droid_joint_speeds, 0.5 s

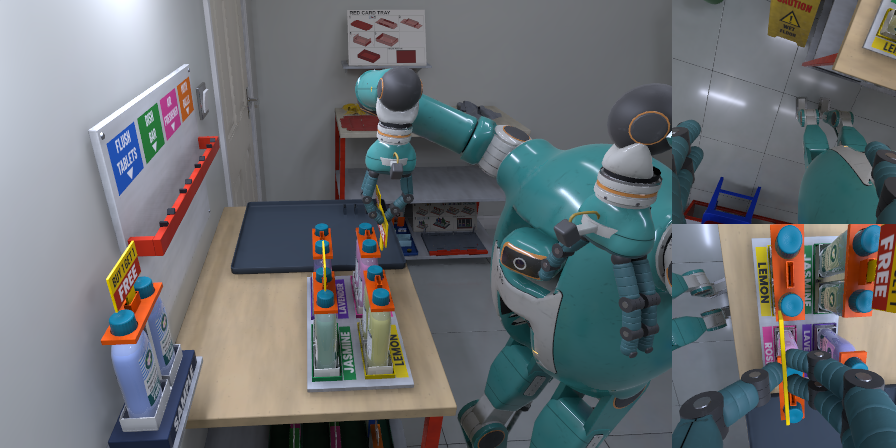R joints 113 59 -64 110 112 -102 93, 392 -113 282, 6 -2 -100, 97 -24 6, 0, tips 0 -8 145, 12 8 146, -12 8 146. L joints 14 134 31 123 -37 88 -42, 271 255 316, 0 0 -100, 0 -100 0, 126, tips 0 75 145, 12 -74 147, -12 -74 147. Torso joints 469. Base. Camera 714 594 676, -27 -84 -47, -95 30 0

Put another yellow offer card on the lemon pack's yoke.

[0.07, -0.44, -0.09, -0.42, -0.15, 0.02, -0.02, 1.00, 0.000, 0.000, 0.000, 0.000, 0.000, 0.000, 0.000, 0.000, 0.000, 0.00, 0.00, 0.00, 0.00, 0.00, 0.00, 0.00, 0.00, 0.000, 0.000, 0.000, 0.000, 0.000, 0.000, 0.000, 0.000, 0.000, 0.000, 0.000, 0.000, 0.000]
